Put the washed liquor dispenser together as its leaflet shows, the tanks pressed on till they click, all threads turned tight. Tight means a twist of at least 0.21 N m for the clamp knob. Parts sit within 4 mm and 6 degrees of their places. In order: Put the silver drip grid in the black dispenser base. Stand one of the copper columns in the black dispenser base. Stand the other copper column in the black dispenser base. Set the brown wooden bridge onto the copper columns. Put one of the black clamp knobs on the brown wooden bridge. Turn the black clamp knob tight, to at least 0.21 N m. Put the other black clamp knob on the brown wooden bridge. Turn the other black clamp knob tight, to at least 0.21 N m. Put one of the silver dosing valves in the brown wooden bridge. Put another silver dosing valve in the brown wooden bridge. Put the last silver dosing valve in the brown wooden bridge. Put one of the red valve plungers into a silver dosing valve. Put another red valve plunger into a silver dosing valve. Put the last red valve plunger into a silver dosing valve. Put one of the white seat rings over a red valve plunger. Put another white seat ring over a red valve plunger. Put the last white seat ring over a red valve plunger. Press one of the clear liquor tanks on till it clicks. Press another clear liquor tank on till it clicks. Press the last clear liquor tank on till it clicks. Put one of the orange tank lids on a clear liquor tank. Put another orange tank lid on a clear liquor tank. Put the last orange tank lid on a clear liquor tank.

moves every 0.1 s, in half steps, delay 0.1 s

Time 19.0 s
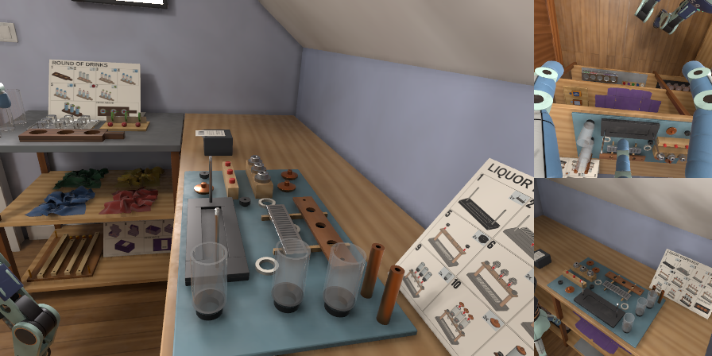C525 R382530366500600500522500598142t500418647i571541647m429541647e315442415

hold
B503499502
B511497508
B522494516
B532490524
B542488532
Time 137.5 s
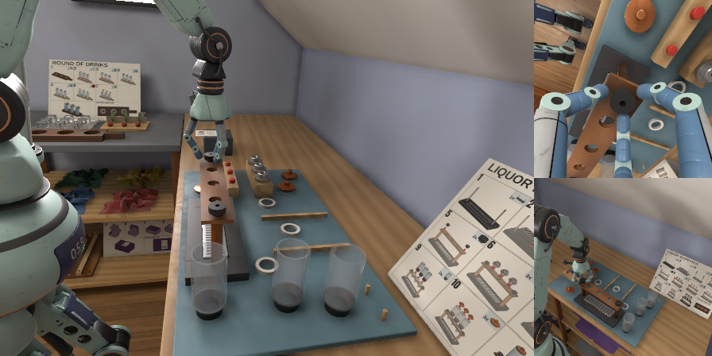C525 R471571437500600500597500523039t500472647i524514646m476514647e416449404

R500500500500434500500
R500500500500476500500
hold
hold
Rt500506500i495498500m505497500
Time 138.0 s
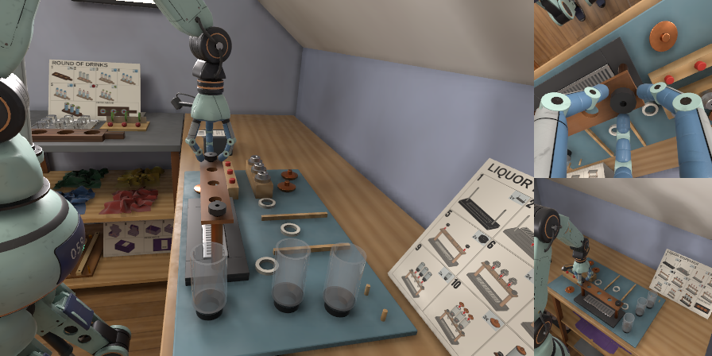C525 R471571437500600500574500567039t500472647i524514646m476514647e416449404

Rt500512500i490495500m510494500
Rt500512500i490494500
Rt500506498i492495497m508495497
Rt500514491i481489488m518489488
Rt500523485i471483478m529483478
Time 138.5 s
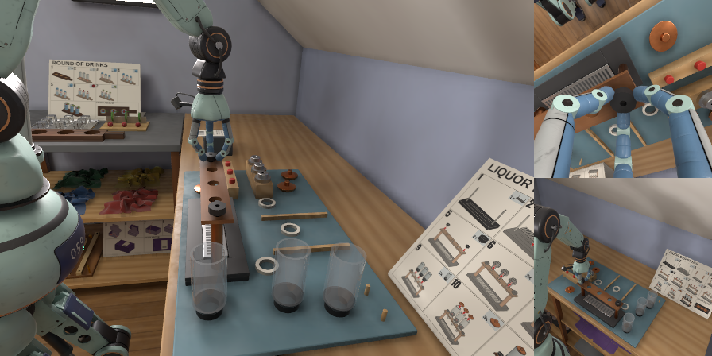C525 R471571437500600500574500567026t500479647i519511647m482511647e416449404

R500500500500504500500t500525485i470482477m530482477
R500498498500528500500i471483479m528483479
R500496500500550500500
R500496500500538500500m526481480
R498498500500514500500t500524487m524479480
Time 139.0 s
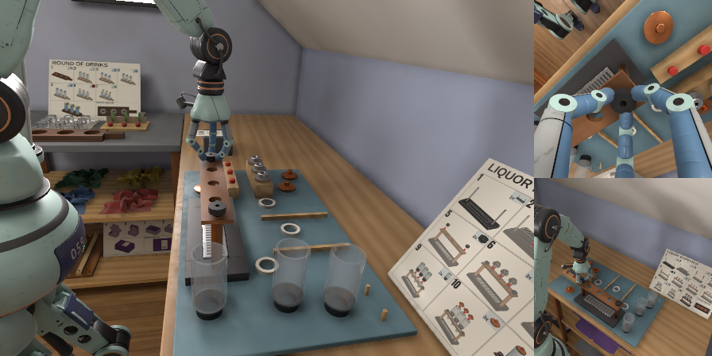C525 R471572437500600500587500549024t500480646i519508646m487513645e416449404

R498496502i467487479m522478481
hold
Rt500518491i474489485m519485487
R498498502500498500500t500506497i490496496m506493496
R498498502500494500500t500499500i501500500m499500500
R498498502500478500500t500497500i503501500m497501500
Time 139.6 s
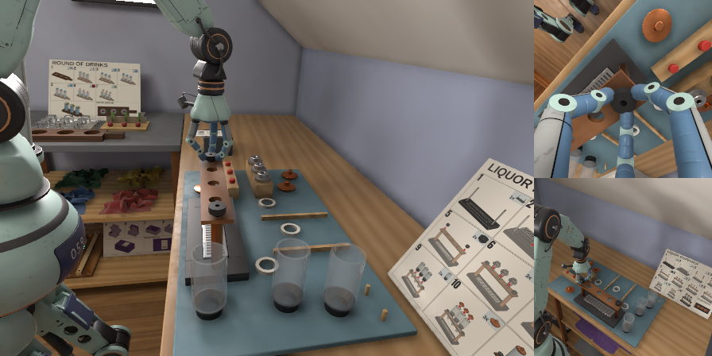C525 R471572437500600500588500548025t500479646i521508646m487514645e416449404

R498498502500460500500t500496500i504502500m497502500
R498498502500442500500
R498498502500430500500i502501500
R498498500500424500500i500501500m497501500
R498500500500428500500t500499500i500502500m496500500
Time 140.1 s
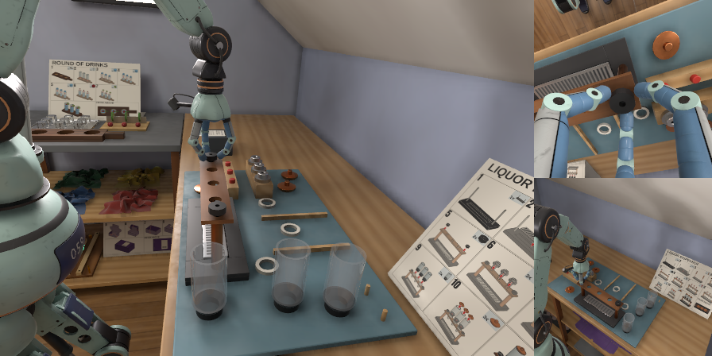C525 R471571437500600500555500583034t500475646i524510646m483516646e416449404

R500500500500454500500
hold
Rt500499501i500502501m497499501
Rt500499501
Rt500504501i495499501m502496501
R500500500500504500500t500505500i495499499m502497500
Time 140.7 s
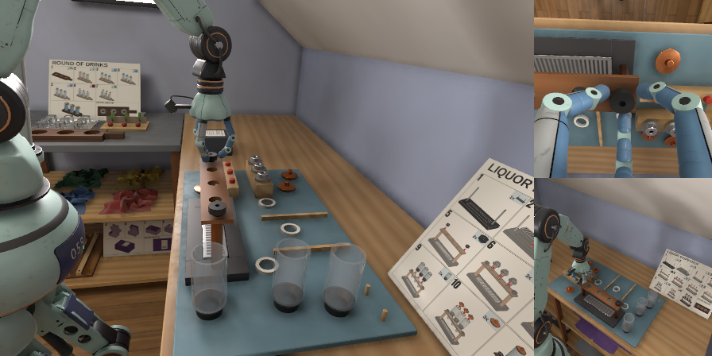C525 R470571437500600500530500595038t500473647i524513647m478515646e416449404

R500500500500506500500t500508497i489495495m509493496
R500500500500506500500t500501500i495498500m503497500
R500500500500506500500m499500501
R500498500500510500500t500509497i492495497m510494496
R500500500500516500500t500518492i481489489m520488489
